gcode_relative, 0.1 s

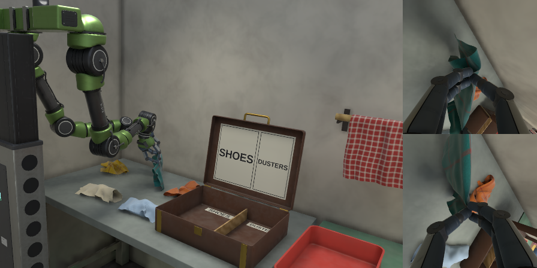R 547 -170 952, 37 -37 -85, 60 -61 52, 0, tips 0 -5 145, 12 4 146, -12 4 146. L 678 -41 951, 37 -37 -85, 60 -61 52, 0, tips 0 8 145, 12 -3 147, -12 -5 146. Base. Camera -783 -1378 1532, 80 56 -23, 58 -81 5

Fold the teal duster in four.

T1 G91 G1 X-0.2 Y0.8 Z-0.5
T2 G91 G1 X0.0 Y0.0 Z0.0 A0.0 B0.0 C0.0 S0.5
